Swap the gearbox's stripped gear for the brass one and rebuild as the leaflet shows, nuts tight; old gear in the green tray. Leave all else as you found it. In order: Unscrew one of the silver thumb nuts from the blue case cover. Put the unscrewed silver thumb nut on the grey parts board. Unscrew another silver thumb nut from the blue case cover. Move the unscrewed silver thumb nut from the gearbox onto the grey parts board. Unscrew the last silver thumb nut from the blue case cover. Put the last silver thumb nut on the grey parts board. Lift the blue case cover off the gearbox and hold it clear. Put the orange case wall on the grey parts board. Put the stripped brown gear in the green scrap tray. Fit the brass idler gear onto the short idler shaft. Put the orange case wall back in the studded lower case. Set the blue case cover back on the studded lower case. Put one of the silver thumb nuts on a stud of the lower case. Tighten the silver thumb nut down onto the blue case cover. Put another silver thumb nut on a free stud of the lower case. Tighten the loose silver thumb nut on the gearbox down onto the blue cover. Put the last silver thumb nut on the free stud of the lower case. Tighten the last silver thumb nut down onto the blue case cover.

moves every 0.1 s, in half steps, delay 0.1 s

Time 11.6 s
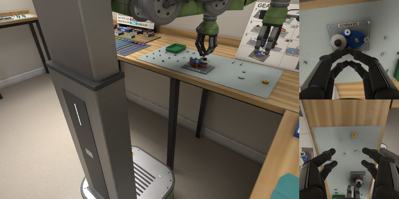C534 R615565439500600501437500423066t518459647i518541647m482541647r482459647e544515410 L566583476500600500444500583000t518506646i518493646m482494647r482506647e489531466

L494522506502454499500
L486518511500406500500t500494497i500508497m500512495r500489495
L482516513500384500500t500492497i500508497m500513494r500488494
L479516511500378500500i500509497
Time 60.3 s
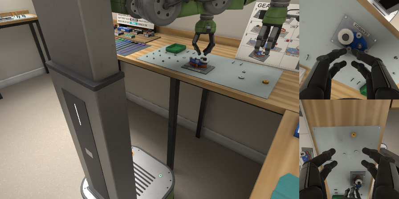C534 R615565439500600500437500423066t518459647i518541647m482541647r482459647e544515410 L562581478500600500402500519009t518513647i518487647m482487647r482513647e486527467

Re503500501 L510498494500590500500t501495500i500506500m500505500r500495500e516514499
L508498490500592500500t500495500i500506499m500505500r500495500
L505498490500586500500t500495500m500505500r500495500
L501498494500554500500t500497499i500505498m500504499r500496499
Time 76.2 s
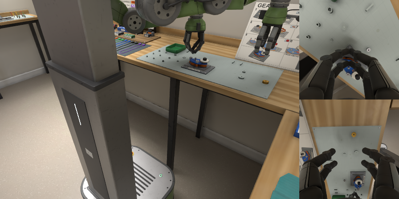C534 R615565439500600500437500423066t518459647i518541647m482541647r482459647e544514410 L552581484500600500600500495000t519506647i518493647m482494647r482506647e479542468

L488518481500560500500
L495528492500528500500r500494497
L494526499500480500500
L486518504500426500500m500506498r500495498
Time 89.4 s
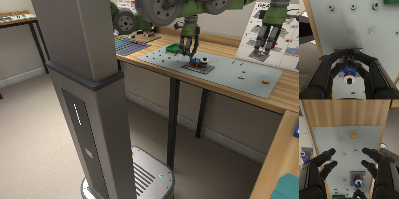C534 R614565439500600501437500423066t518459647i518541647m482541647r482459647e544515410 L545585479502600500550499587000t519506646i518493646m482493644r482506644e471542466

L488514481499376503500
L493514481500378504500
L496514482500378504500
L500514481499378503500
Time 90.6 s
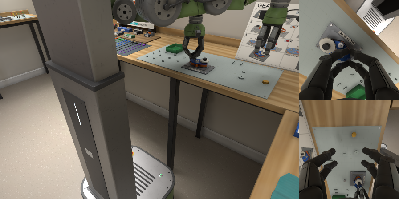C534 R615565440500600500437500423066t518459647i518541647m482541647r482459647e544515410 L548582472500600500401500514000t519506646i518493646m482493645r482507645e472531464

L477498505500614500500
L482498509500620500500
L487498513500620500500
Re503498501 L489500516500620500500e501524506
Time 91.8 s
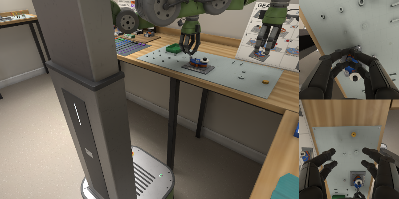C534 R615565440500600500437500423066t518459647i518541647m482541647r482459647e544515410 L547582481500600500594500535000t519506646i518493646m482493645r482507645e475542467

L516500499500620500500
L512502497500612500500
L506514499499570498500m500504499
L500526500499518498500
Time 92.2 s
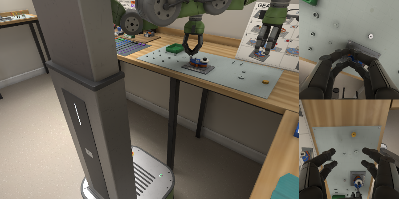C534 R615565439500600500437500423066t518459647i518541647m482541647r482459647e544515410 L550583481500600500594500465000t519506646i518493646m482493646r482506646e478543467

L491522501500454500500
L482516504500406500500r500496499
L478516502500382500500
L477516498501378502500
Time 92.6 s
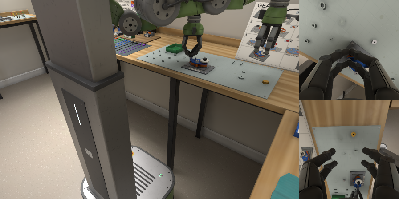C534 R614564439500600501437500423066t518459647i518541647m482541647r482459647e544515410 L549584481501600499600499504000t519506646i518493646m482493645r482505645e477544468

L477516493501378502500r500498500
L479516489501376502500
L482516486500376504500m500504500
L485516483500376504500
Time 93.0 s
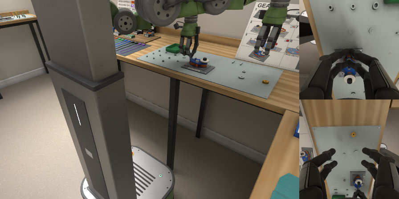C534 R614565439500600501437500423066t518459647i518541647m482541647r482459647e544515410 L545584479501600499550500587000t519506646i518493646m482493645r482505645e471541466

L488516481499378503500
L491516482499378503500m500503499r500499499e490494492
L496516482500378504500e497494492
L500516481500376504500
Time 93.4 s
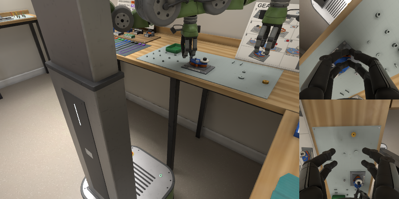C534 R614565439500600501437500423066t518459647i518541647m482541647r482459647e544515410 L545584475502600500465500594000t519506646i518493646m482493644r482506644e469539465

L504514483499376503500
L506514487497376502500i500503499
L509514492497376502500
L510512494497386502500
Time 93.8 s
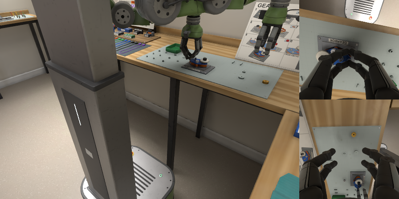C534 R615565439500600501437500423066t518459647i518541647m482541647r482459647e544515410 L548585472501600501405501531000t519506646i518493646m482493644r482506644e471534464

L505498497498426501500
L497484499
L495482503498494501500r500498500
L496488505
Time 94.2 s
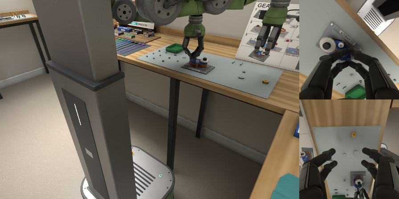C534 R615565440500600500437500423066t518459647i518541647m482541647r482459647e544515410 L549583472501600500400501499000t519506646i518493646m482493645r482507645e472531464

hold
Lr500497499
hold
L498500501
L496500500500508500500m500503499
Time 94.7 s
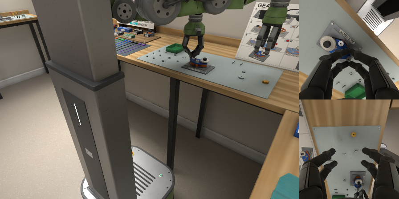C534 R615565439500600501437500423066t518459647i518541647m482541647r482459647e544514410 L549582473500600500400500499000t519506646i518493646m482493645r482507645e473530464

L489498502500548500500
L482498502500594500500r500497499e491520501
Re503504501 L482500504500614500500e491528501
L481500507500620500500i500504498
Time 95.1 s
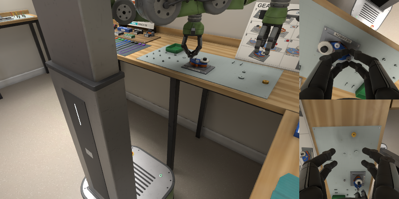C534 R615565439500600501437500423066t518459647i518541647m482541647r482459647e544515410 L547582473500600500410500544000t519506646i518493646m482493645r482507645e471534464

L486496511500620500500
L488500515500620500500
L493498516500620500500i500504499m500504499
L497500514500620500500
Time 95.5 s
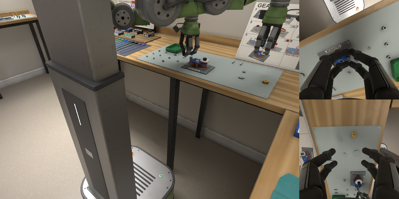C534 R615565439500600501437500423066t518459647i518541647m482541647r482459647e544515410 L544582476500600500478501597000t519506646i518493646m482493645r482507645e470538465

L501500516502618499500
L503498517502618499500r500496499
L507498515500620500500
L509500511500620500500
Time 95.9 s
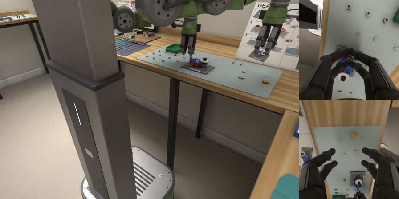C534 R615565439500600501437500423066t518459647i518541647m482541647r482459647e544515410 L545582479500600500561500579000t519506646i518493646m482494646r482507646e472541466

L513500509502620499500
L515498505502620499500
L514498500500620500500
L513502499500612500500
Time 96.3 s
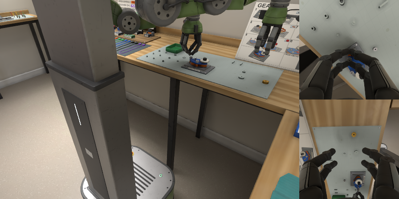C534 R615565440500600500437500423066t518459647i518541647m482541647r482459647e544515410 L548582481500600500599500513000t519506646i518493646m482494646r482506646e476543467

L508516497500570500500
L499526498502518499500
L489520502501454497500
L482516504500406500500m500504499r500498499
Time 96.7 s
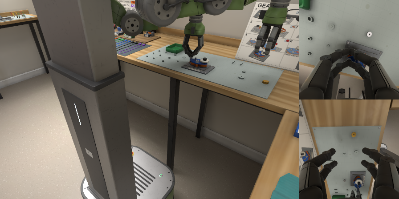C534 R614564439500600501437500423066t518459647i518541647m482541647r482459647e544515410 L550584481500600500594500466000t519506646i518493646m482493645r482506645e477544467

L478516502498382501500
L478516499501378502500
L478516495501376502500
L478514491501376502500r500496500
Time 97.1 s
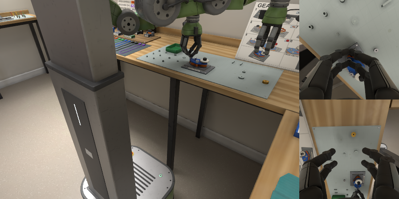C534 R614565439500600501437500423066t518459647i518541647m482541647r482459647e544515410 L547584481501600499588499547000t519506646i518493646m482493644r482505644e473542467

L480514487501378502500r500498500
L483514485500376504500i500503498m500503500
L488514481500376504500
L491516482499376503500
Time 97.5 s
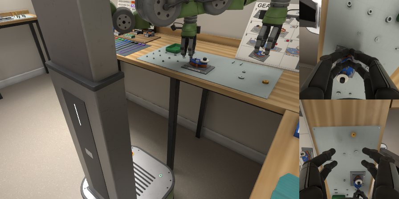C534 R615565439500600501437500423066t518459647i518541647m482541647r482459647e544515410 L545584477501600500519500598000t519506646i518493646m482493645r482505645e470539465

L496516482499378503500
L500514481499378503500
L504514483498378504500r500499500e507486496
L506514487498378504500e511490498
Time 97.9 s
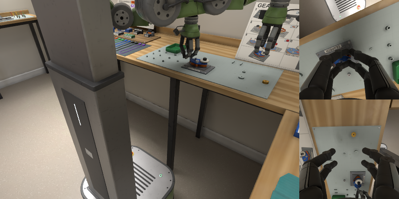C534 R614565439500600501437500423066t518459647i518541647m482541647r482459647e544515410 L546584474502600501436500577000t519506646i518493646m482493644r482506644e470535464

L508516490498376504500
L510512494498384501500m500502500
L505498497498426501500i500504499
L496484498497480502500
